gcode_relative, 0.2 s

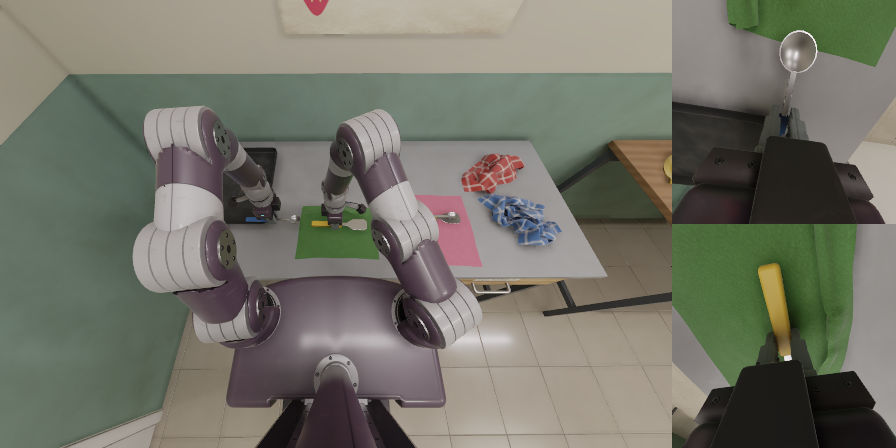R 402 4 822, 1 0 -100, 100 -1 1, 21. L 398 226 867, 1 -1 -100, -100 1 -1, 15. Base. Head 0 62. Camera 7 1 1565, 47 0 -88, 0 -100 0

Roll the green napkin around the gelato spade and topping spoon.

T1 G91 G1 X-0.5 Y0.7 Z-3.3 A0.0 B0.0 C0.0 S0.0
T2 G91 G1 X0.0 Y0.0 Z0.0 A0.0 B0.0 C0.0 S0.0
